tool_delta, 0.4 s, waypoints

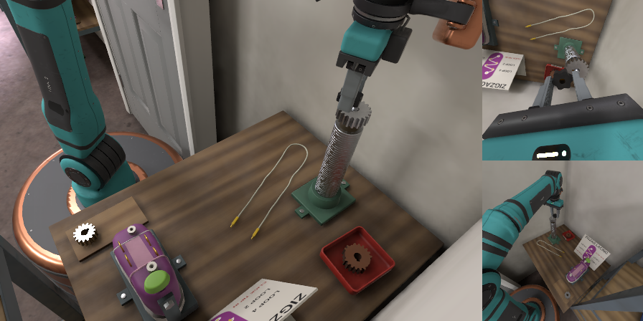R 175 318 410, 0 100 -1, 52 1 86, 37. Camera 1373, 1 76 65, 100 -2 0

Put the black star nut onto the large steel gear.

R492532499499500496464
